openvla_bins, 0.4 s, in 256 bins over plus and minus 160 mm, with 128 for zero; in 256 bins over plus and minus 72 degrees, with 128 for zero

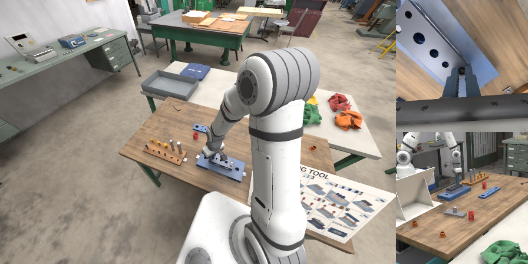R 78 147 756, 0 63 78, -85 41 -33, 10. Base. Camera 766, 0 -62 -79

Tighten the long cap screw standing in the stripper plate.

128 128 128 128 128 128 50 128 128 128
